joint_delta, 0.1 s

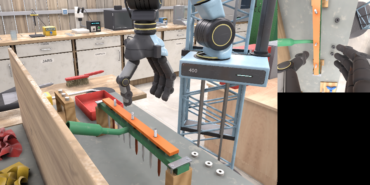R joints 53 23 48 120 -23 47 -136, 579 -113 228, 0 1 -100, -82 57 1, 82, tips 0 -60 176, 30 48 178, 0 45 178, -30 48 178. Torso joints 523. Camera 1210 144 495, -85 -38 -36, -40 92 -1

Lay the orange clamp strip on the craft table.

R499525481479479500493479t500511500i500489500m500488500r500489500
